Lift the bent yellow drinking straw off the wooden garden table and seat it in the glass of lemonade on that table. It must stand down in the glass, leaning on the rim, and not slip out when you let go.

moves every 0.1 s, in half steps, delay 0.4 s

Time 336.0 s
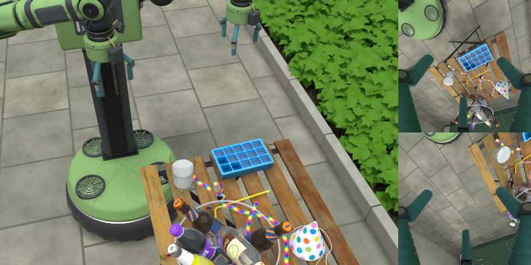C546 R449681472500600500597500525102e384644488 L538693535500600500597500525102e546652603

hold
L501500498
L505504496498496503500
L512508489495492507500
L523516482490484510500
L534524473488478514500e513550495
L540534464486472520500e517568490
L545546453487468522500e519580477
L546558442489464526500e517588465
Re500500500 L542572429490464528500e516594450
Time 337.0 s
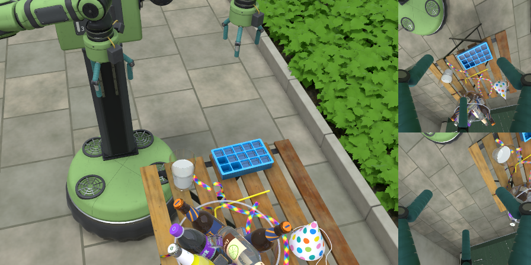C546 R449681472500600500597500525102e384644488 L542695532494600494594507534102e547656603

L533584415494464530500e512596435
L521592400496466529500e505592416
L507596385502468526500e498586396
L490596375505472521500e490574383
L474590367510478514500e480558369
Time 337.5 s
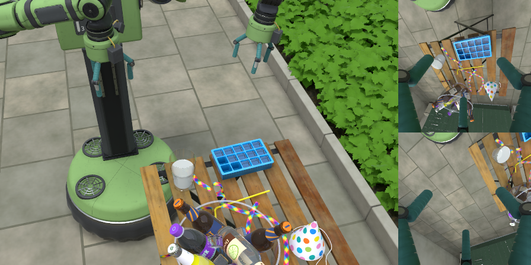C546 R449681473500600500597500525102e384644488 L551709519477596484579528555102e551674595

L460580362513482506500e470540362
L450566362514486498500e462520356
L445548366515490489500e452502359
L445530373515492482500e445484363
L451510382513492475500e440470373
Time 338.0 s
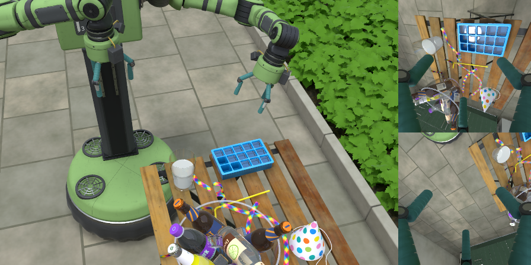C546 R449681472500600500597500525102e384644488 L549726496467593484564535568102e549689571

L459494395509494470500e440460387
L467482408507494466500e440454404
L476472422504494466500e443456418
L483468434502494470500e448456434
L490466449501494474500
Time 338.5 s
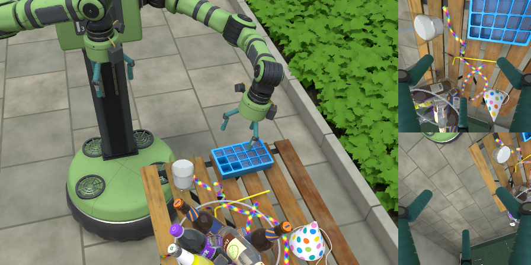C546 R449681472500600500597500525102e384644488 L538733470478597492563520575102e538687543

L494472464499496480500
L497480476499498487500
L498490489499500492500
hold
hold
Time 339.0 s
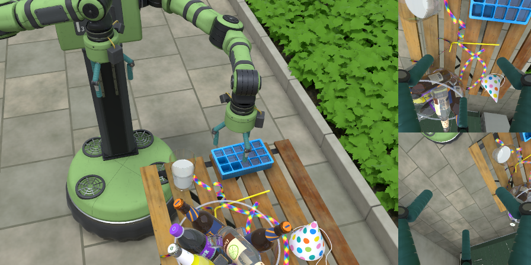C546 R449681472500600500597500525102e384644489 L535726457500600495562504578102e527678529

hold
hold
R500506500 L500506500
R500520500e500518500 L500520500e498516499
R500538500e500536500 L500538500e498534499
R500556500e498552499 L501554498e500550500
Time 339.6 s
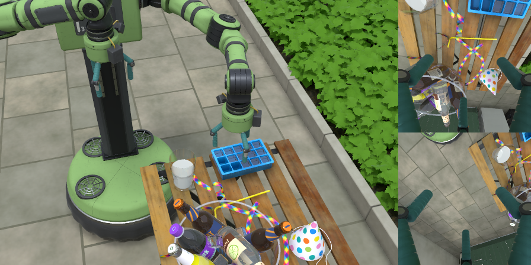C546 R449681472500600500597500525102e384644489 L534725456502600494563503578102e526677528

R501564498e497560498 L501564498e500558500
R501562498e498558499 L500562500e500558500
R500560500e498558499 L500560500e500558500
R500554500e500556500 L500554500e500556500
R499556502e500556500 L502556501e500556500
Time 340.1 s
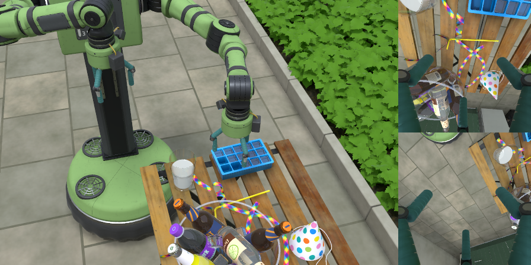C546 R449689472500600500597500526102e384651488 L534733456502600494563503578102e526684528

R500556500e500556500 L500556500e500556500
R500554500e500554500 L500554500e500554500
R500552500e500552500 L500552500e500552500
R500548500e500550500 L500548500e500550500
R500542500e502546501 L500542500e500546500
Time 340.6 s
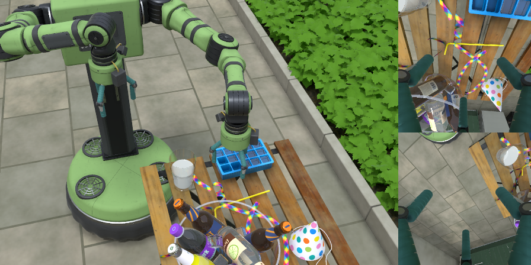C546 R449701473500600500597500525102e384663488 L535745456502600494563503578102e526696528

R500528500e502536504 L500528500e498534499
hold
hold
hold
hold
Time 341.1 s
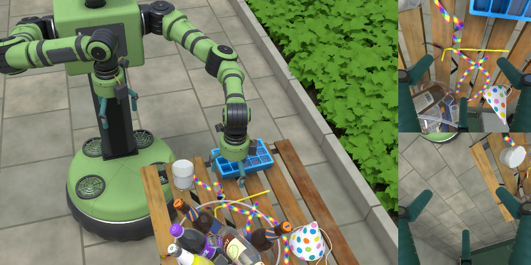C546 R449711472500600500597500525102e384673488 L535755456502600494563503578102e526706528

hold
L500506500500500500460
L501520496500500500460
L500540490500498500460
L500568486500498500460
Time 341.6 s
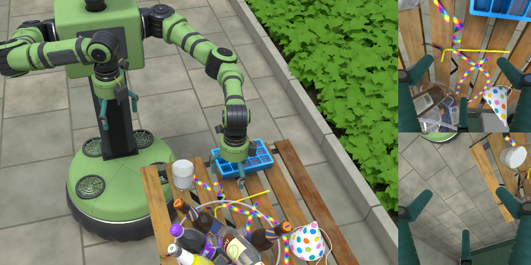C546 R449711473500600500597500525102e384674489 L535755456502600494563503578102e526707528

L500586483500500500463
L500586486
L500572493500500500500
L500546497
hold
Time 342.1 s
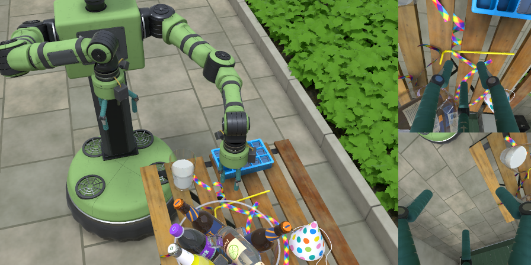C546 R449711472500600500597500525102e384674489 L535766453502600495562503578020e523711526

L500508500
hold
hold
L500516500
L500532500
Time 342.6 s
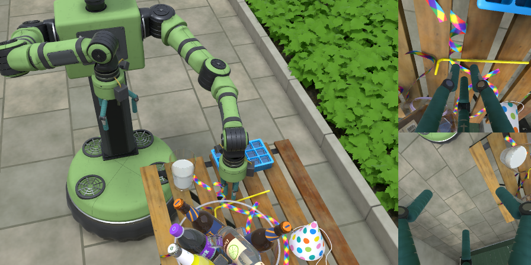C546 R449711472500600500597500525102e384674489 L534774453502600495562503578021e521715525

L500546500
L500550500
L500546503
L499538502
L500526500
hold
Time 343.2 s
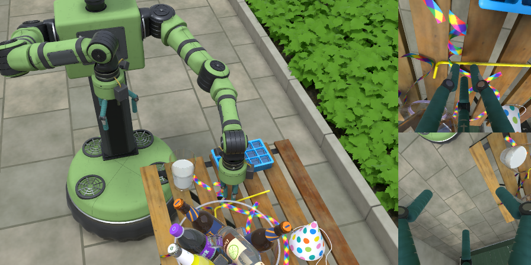C546 R449711472500600500597500525102e384674489 L535780453502600495562503578021e519718524

L500504500
L500504500500500500488
hold
hold
hold
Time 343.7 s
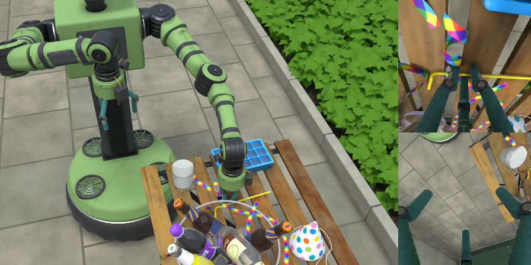C546 R449711473500600500597500525102e384674489 L534785453502600495562503578021e518720524

L500502500
L500502500500500500497
hold
hold
L502482501
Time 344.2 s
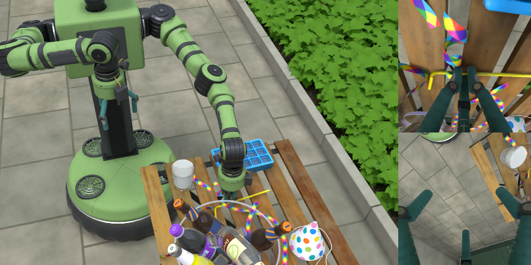C546 R449711473500600500597500525102e384674489 L534785453502600495562503578011e518720524

L502460504500498500500
L505438513500490500500
L507430525500480500500
L511440537500472500500e556478542
L511454544500468500500
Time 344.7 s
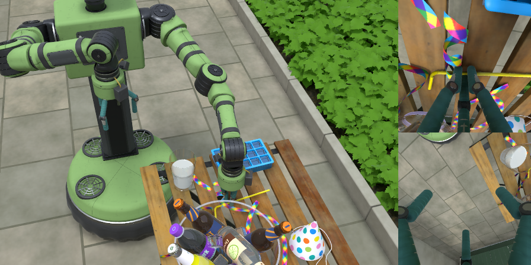C546 R449711472500600500597500525102e384674489 L535783453502600495562503578011e519719524

L508472547502466501500
L505484548500464503500
L505492548500464503500
L507496546500466500500
L505496545500468500500
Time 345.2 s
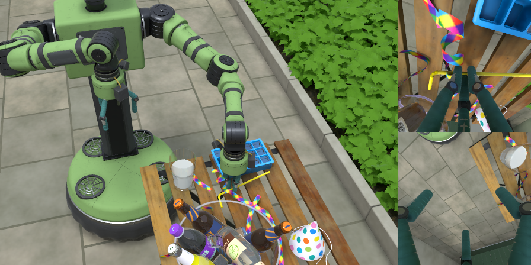C546 R449711472500600500597500525102e384674489 L536771461504600495544503590011e530716533

L505498545502468501500
L506496543502468501500
L504498542502468501500
L504498542500470500500
L502498543500470500500
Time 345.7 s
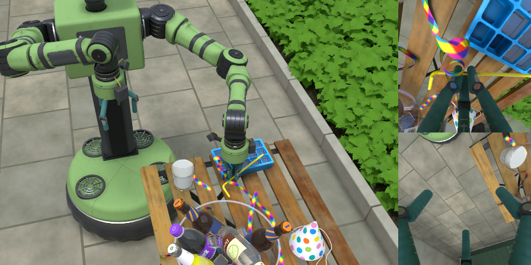C546 R449711472500600500597500525102e384674489 L537770471505600496522503598011e537717542

L501496544500472500500
L498496545502474501500
L495498545502476501500
L495498543502478501500
L494498540500480500500
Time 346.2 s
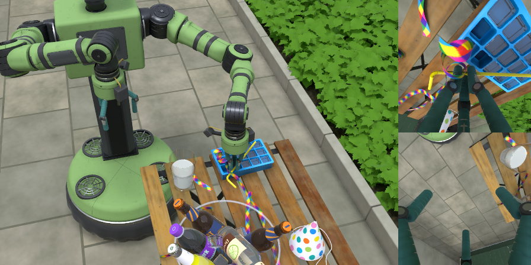C546 R449711472500600500597500525102e384674489 L538770478506600497502503600011e542717550

L495498535500484500500
L494498525502488501500
L497500515502494501500
hold
hold
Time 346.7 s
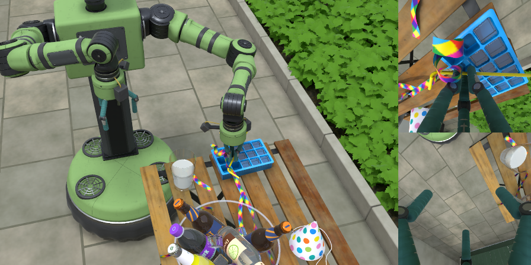C546 R449711472500600500597500525102e384674489 L537769487506600497486503599011e545717557

hold
hold
hold
hold
hold
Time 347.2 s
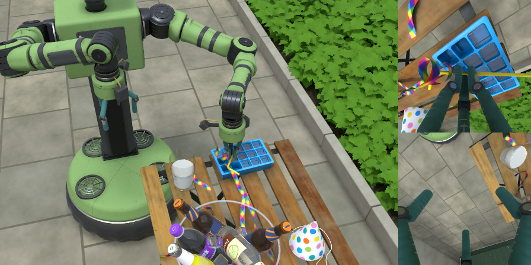C546 R449711472500600500597500525102e384674489 L537769489505600498483503599011e546717558

hold
hold
hold
hold
hold
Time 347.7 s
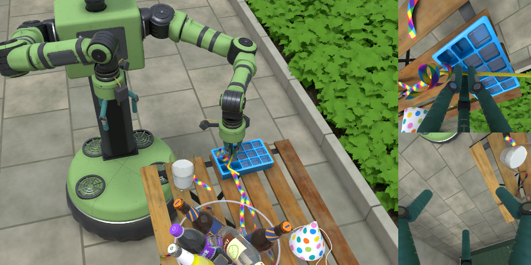C546 R449711472500600500597500525102e384674489 L537769489505600498484503599011e546717558

hold
hold
hold
hold
hold
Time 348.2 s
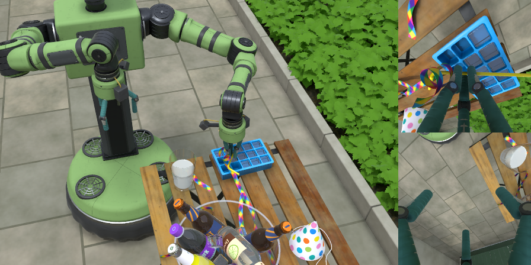C546 R449711472500600500597500525102e384674489 L537769489505600498484503599011e546717558

hold
hold
hold
hold
hold
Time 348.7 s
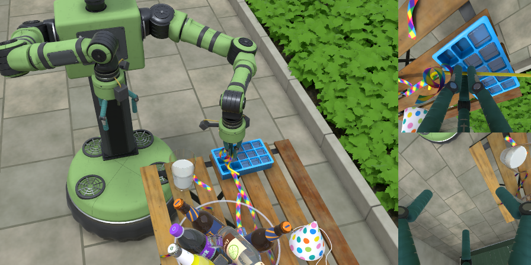C546 R449711472500600500597500525102e384674489 L537769489505600498484503599011e546717558

hold
hold
hold
hold
hold
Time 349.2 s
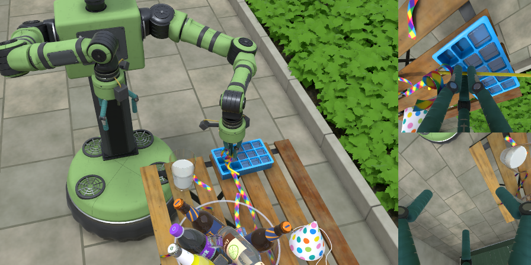C546 R449711472500600500597500525102e384674489 L537769489505600498484503599011e546717558

hold
hold
hold
hold
hold
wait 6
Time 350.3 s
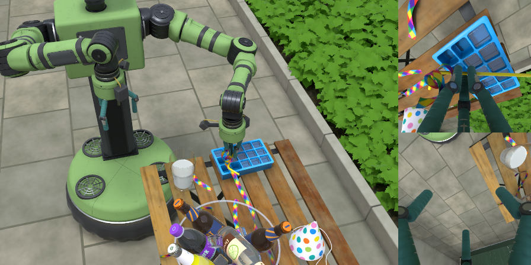C546 R449711472500600500597500525102e384674489 L537769489505600498484503599011e546717558

hold
hold
hold
hold
hold
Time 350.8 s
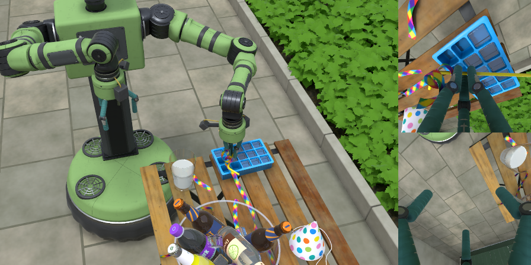C546 R449711472500600500597500525102e384674489 L537769489505600498484503599011e546717558

hold
hold
hold
hold
hold
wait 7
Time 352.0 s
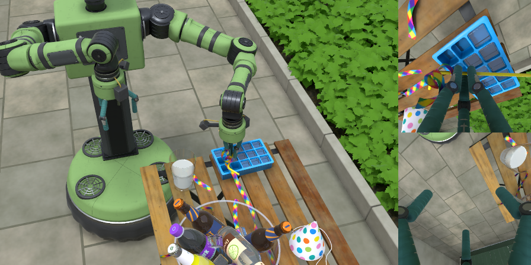C546 R449711472500600500597500525102e384674489 L537769489505600498484503599011e546717558

hold
hold
hold
hold
hold
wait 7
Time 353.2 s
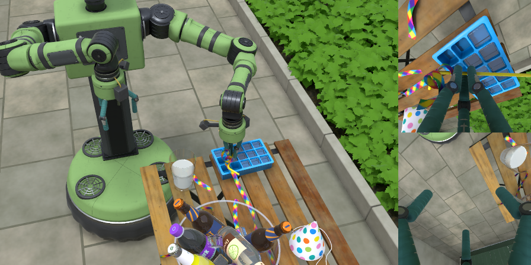C546 R449711472500600500597500525102e384674489 L537769489505600498484503599011e546717558

hold
hold
hold
hold
hold
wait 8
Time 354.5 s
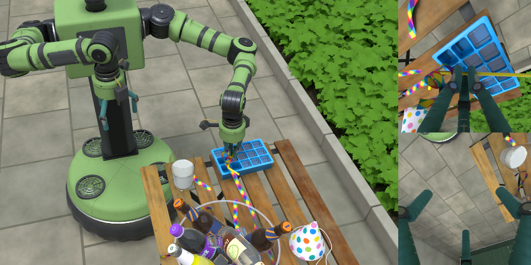C546 R449711472500600500597500525102e384674489 L537769489505600498484503599011e546717558

hold
hold
hold
hold
hold
hold
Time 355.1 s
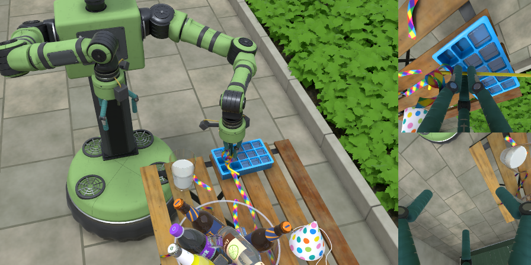C546 R449711472500600500597500525102e384674489 L537769489505600498484503599011e546717558

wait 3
L492494514499500504500
L483488527497500508500e513490531
L477484540496500512500e518484544
L473482545495500514500
L474482548496500517500
L472482546496500517500
L474482548498500516500
L472480546497500515500
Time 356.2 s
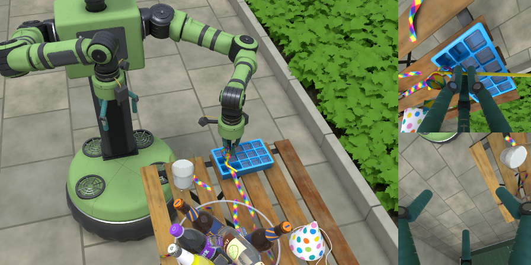C546 R449711472500600500597500525102e384674489 L533767494500600496483504599011e548715564

L474482548497500515500
L474482548497500515500
L474482548496500517500
L472482546498500516500
L472482546497500515500
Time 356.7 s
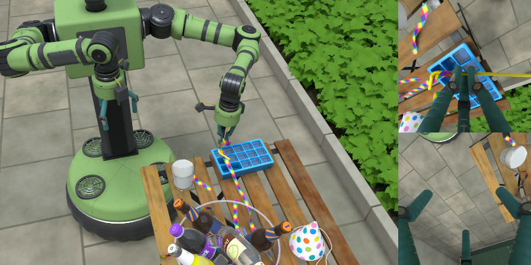C546 R449711472500600500597500525102e384674489 L528764503490599494483505598011e551713575

L473482545497500515500
L475482546496500517500
L475482546496500517500
L475482546497500515500
L475482543497502515500
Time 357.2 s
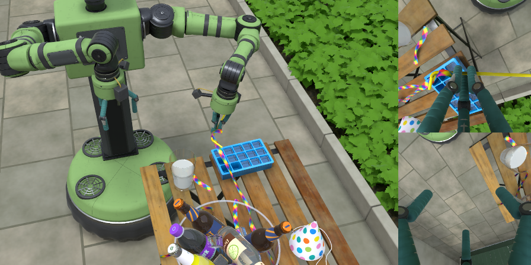C546 R449711472500600500597500525102e384674489 L523760512480598491482506598011e552709586

L477484540498502513500
L479484537498500513500
L480486535498500510500
L481488531498500510500
L487492522
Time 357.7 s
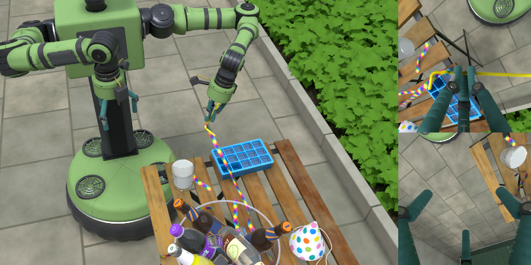C546 R449711472500600500597500525102e384674489 L517756522469594488482507598011e551703597

hold
hold
hold
hold
hold
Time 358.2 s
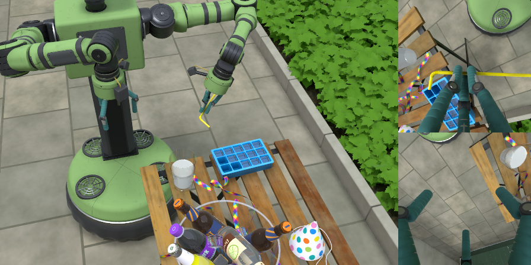C546 R449711473500600500597500525102e384674489 L513753528463592486481507598011e549700604

hold
hold
hold
hold
hold
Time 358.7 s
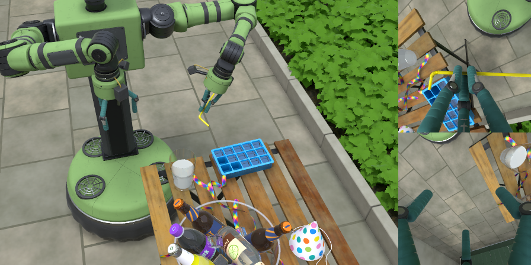C546 R449711473500600500597500525102e384674489 L513754528463592487482507598011e549700604

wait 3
L496486485493500503500
L489470468485500504500
L482452446478500507500
L477440432473502508500
L473432417469502510500
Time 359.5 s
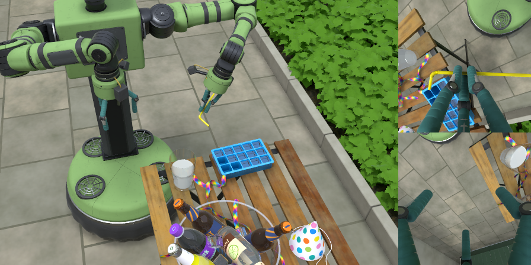C546 R449711472500600500597500525102e384674489 L513753528463592486482507598011e549700604

L469430405466502510500
L465432397466500510500
L462434390466500510500
L462436388466500510500
L462438388467502509500e501520415
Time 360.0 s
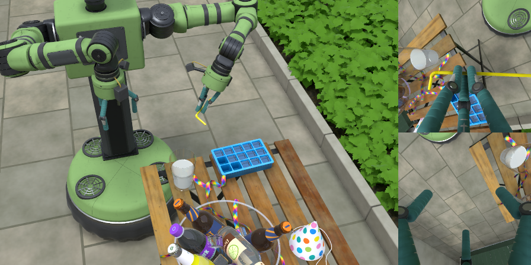C546 R449711473500600500597500525102e384674489 L509741513458585470482525595011e551702598

L462438388469502510500e497516414
L463440389470502508500
L463444389469500510500
L463452389469500510500
L464462391469500510500
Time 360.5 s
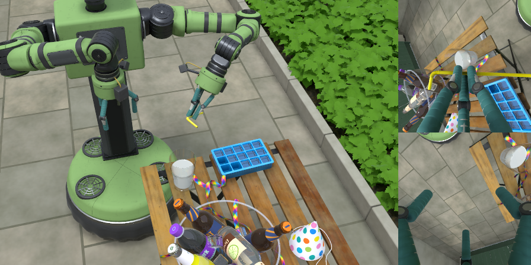C546 R449711472500600500597500525102e384674489 L501728491452573452480545587011e552707581

L465474397470500508500
L470486410471500506500
L477496428477500506500
L485502455485500504500
L493502478
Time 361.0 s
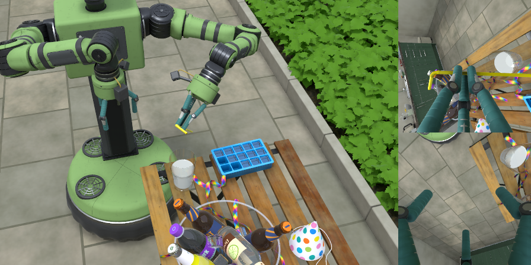C546 R449711472500600500597500525102e384674488 L494718468447558438478561576011e548711563

hold
hold
hold
hold
L504516505496500502500
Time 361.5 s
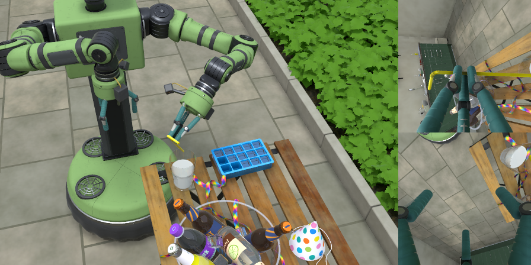C546 R449711472500600500597500525102e384674488 L491718458446550433476568570011e546714557

L505534511493500503500
R500500500 L507554517490500503500
L509564521490500503500
L509570521489500502500
L509570521489500502500
L508568520490500503500
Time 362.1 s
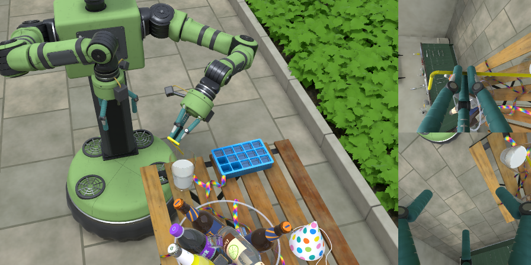C546 R449711472500600500597500525102e384674488 L491724460445547431475570567011e547716561

L508564520490500503500e505512538
L507562517
L507558515494500501500
L505552511
L503546507497500500500
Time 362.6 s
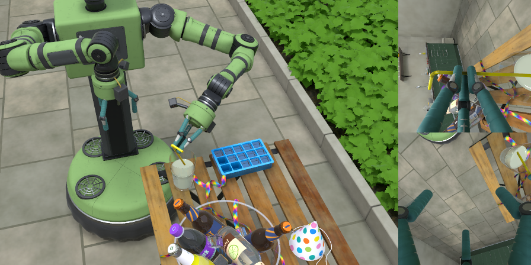C546 R449711472500600500597500525102e384674488 L493737464444540427474574562011e548721570

L502540504
L500532503
L502520501
L500510500
hold
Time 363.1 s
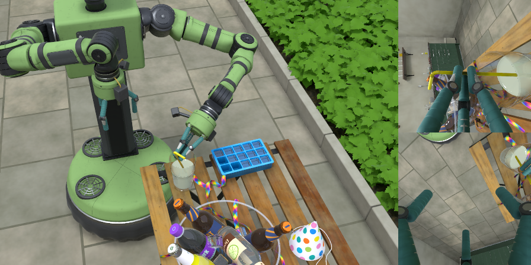C546 R449711472500600500597500525102e384674488 L494747466444538427473576560011e548724574

hold
hold
L500500500500500500510
hold
hold
hold
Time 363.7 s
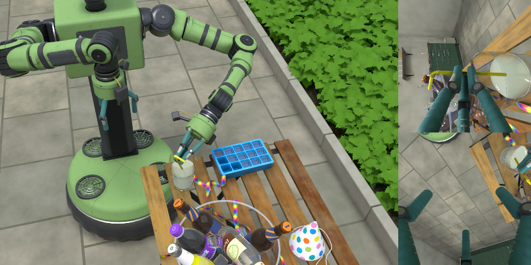C546 R449711472500600500597500525102e384674488 L494750466444538427473576560011e548725574

L505494506
L513484516
L522470528
L526458536
L530446541500500500539
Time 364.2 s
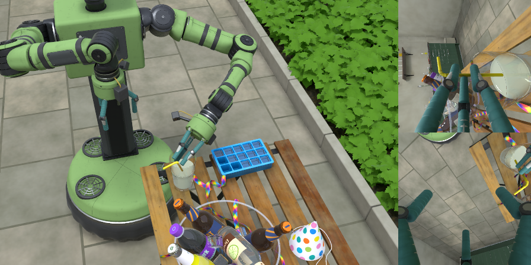C546 R449711472500600500597500525102e384674488 L494749466444538427473576560021e548725574

L532434542
L535424544
L537414545
L534416546
L528426540
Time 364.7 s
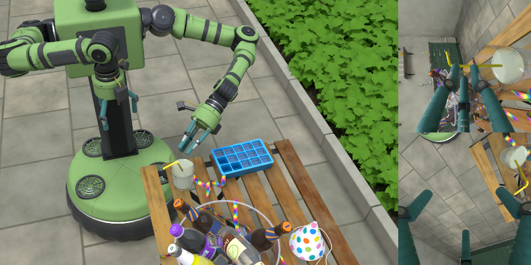C546 R449711472500600500597500525102e384674488 L499741473444538426473576560031e550718582

L521446529
hold
hold
hold
hold
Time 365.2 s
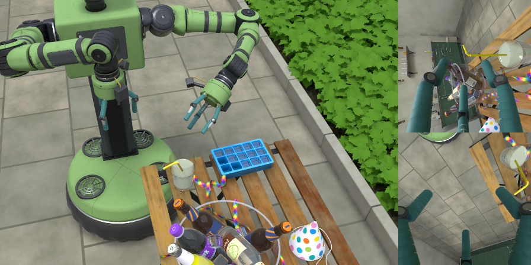C546 R449711473500600500597500525102e384674488 L506725482444539426473576560060e551707592

hold
hold
hold
hold
hold
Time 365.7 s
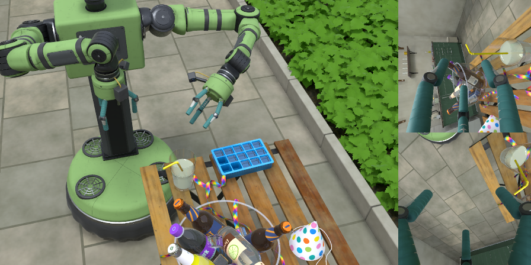C546 R449711472500600500597500525102e384674488 L507723483444538426473576560060e551707593

hold
hold
hold
hold
hold
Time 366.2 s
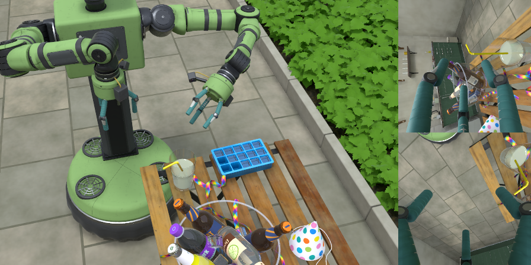C546 R449711472500600500597500525102e384674488 L507723483444538426473576560060e551707593

done
